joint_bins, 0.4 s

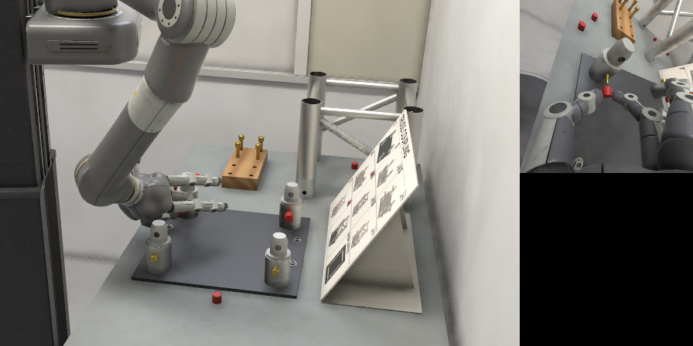R joints 56 90 -14 125 -67 -76 32, 241 -41 54, 52 63 -57, 83 -24 50, 14, tips 0 -18 176, 30 104 171, 0 19 178, -30 104 172. Torso joints 979. Base. Camera 238 -1446 775, 12 91 -41, 99 -11 4

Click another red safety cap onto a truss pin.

128 129 129 127 128 129 130 0 128 127 128 128 129 128 128 128 128 128 129 128 128 128 128 128
